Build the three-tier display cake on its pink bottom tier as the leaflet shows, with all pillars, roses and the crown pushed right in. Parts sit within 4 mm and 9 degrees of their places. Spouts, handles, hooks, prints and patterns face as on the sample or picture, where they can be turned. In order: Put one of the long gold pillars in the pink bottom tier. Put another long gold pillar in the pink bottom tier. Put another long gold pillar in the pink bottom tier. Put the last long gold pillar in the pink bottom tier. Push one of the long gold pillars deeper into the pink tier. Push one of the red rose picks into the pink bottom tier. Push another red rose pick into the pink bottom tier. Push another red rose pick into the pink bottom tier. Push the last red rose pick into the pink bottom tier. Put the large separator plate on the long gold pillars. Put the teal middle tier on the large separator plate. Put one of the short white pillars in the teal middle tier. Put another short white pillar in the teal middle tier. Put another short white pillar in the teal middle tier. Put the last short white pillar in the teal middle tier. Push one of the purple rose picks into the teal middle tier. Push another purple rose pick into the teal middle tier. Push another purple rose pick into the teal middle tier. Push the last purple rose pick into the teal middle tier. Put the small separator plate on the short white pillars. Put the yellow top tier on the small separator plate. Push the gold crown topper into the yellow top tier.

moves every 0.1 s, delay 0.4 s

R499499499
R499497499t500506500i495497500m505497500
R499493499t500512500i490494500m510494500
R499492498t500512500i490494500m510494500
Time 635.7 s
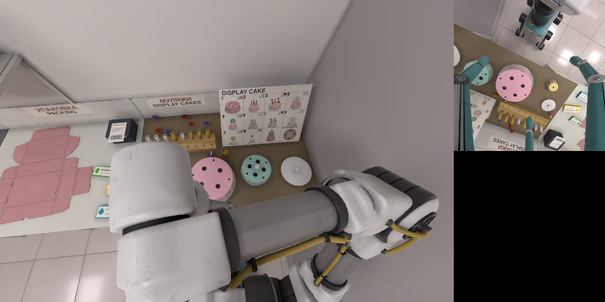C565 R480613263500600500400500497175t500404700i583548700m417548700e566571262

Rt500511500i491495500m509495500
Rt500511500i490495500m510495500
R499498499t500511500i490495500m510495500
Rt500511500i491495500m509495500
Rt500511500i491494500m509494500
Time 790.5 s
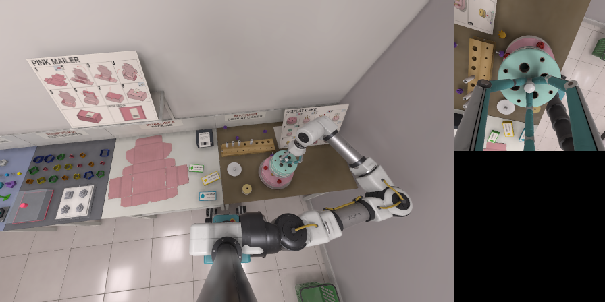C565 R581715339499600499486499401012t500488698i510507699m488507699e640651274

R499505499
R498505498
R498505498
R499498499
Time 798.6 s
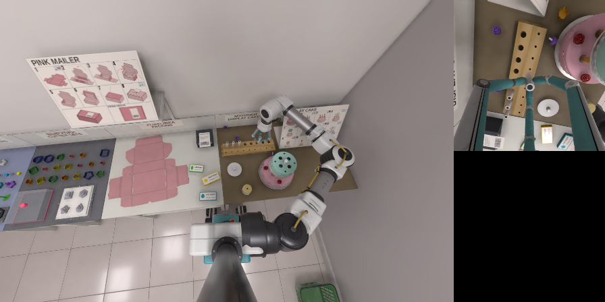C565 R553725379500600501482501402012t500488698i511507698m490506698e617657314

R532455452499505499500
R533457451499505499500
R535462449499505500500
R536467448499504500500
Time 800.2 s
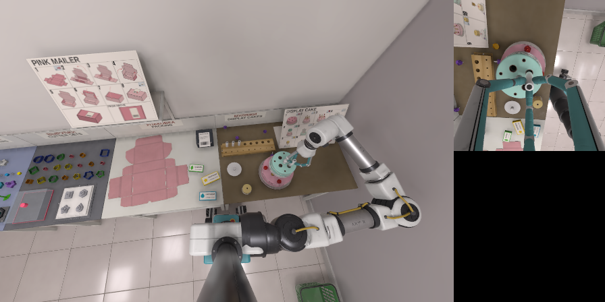C565 R586703332501600500466500406012t500487698i511506698m490505698e641649266

R498500499t500520492i473485486m527485486
R498502498t500525489i467482482m532482482
R498504498m533481482
R498506499t500524490i467481482
R499506499
R499506499
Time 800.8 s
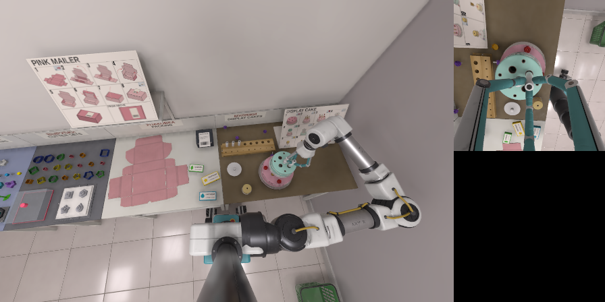C565 R586704332501600500466500406011t500487698i511506698m490505698e641649266

R499506499
R499506499
R499507499
R499508499
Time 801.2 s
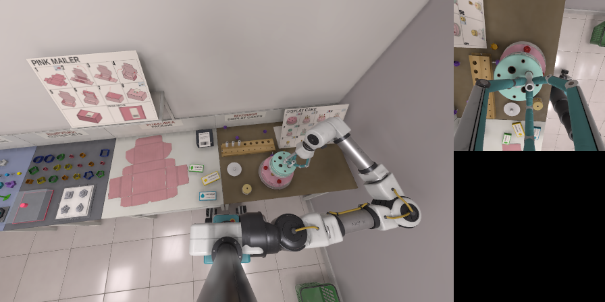C565 R586706332501600500466500406011t500488697i511506698m490506698e642649266

R499509499
R499510499
R500511499
R500512499
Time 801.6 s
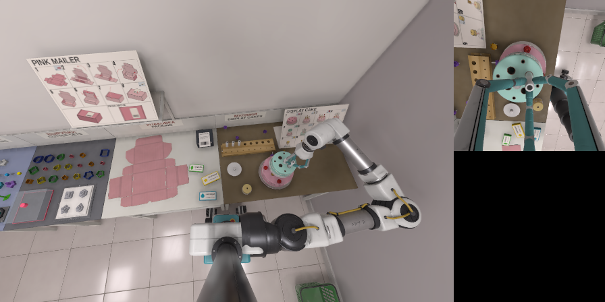C565 R586708333501600500466500406011t500488697i511506698m490506698e642649266

R500512499
R499512499
R499511499
R500511499
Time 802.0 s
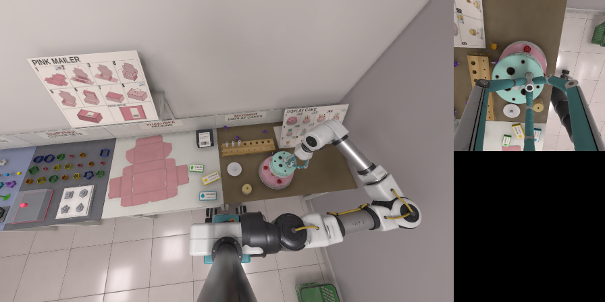C565 R587710333501600500466500406011t500488697i510506698m490506698e642649266

R500511498
R500510498
Rt500525489i468481483
R500499500
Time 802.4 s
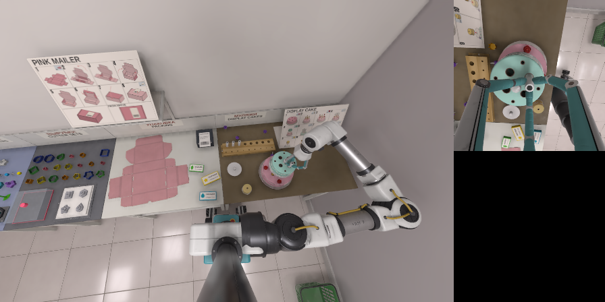C565 R587712333501600500466500406011t500488697i510506697m490506698e642650265

hold
hold
R499501499500500500500
hold
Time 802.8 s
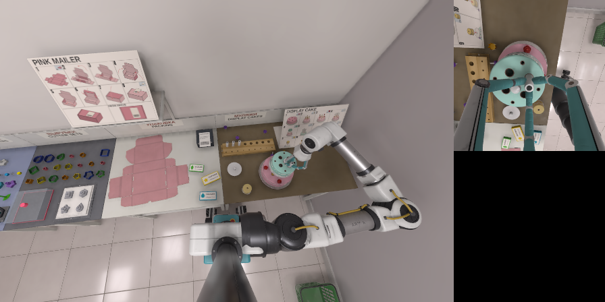C565 R587713333501600501466501406011t500488697i510506697m490505697e643650265

hold
R499499499
hold
hold
hold
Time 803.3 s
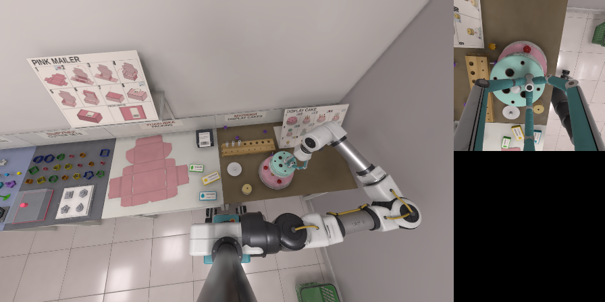C565 R587712333500600500466500406011t500488697i510506697m490505698e642650265

R499499499
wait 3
Rt500519493i475486488m526486488
Rt500507498i491495497m509495497
Rt500499500i501500500m499500500
Rt500499500i501500500m499500500
Rt500498500i501501500m499501500
hold
Rt500498500i501501500m499501500
Rt500498500i502501500m498501500
R499500498t500499500
Rt500498500i503502500m496502500
R499498498t500497502i504502501m496503501
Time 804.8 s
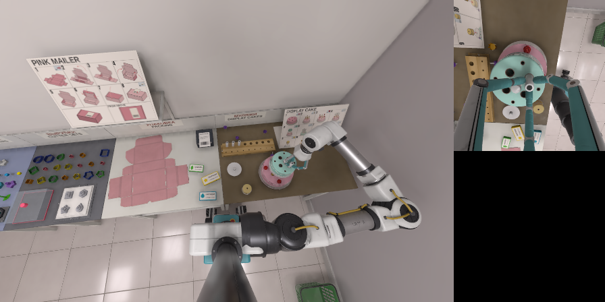C565 R586712332501600500466500406019t500484697i513508698m487508698e642650265

R499491499t500496502i504502501m496502501
R498483499
R497473501m499501500
R493469503500498500500m501500500
R484474512500496500500t500504499i495497499m506497498
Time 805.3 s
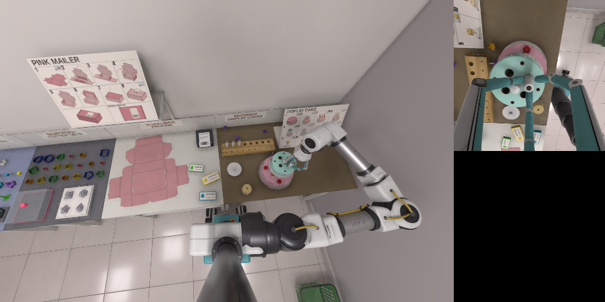C565 R586712332501600500466500406028t500480699i518510699m482510699e642650264

R474485521500493500500t500501500i499499500m501500500
R462499531500489500500t500503499i496498499m504498499
R454510539500486500500t500498501i502501501m497501501
R450518541500483500500
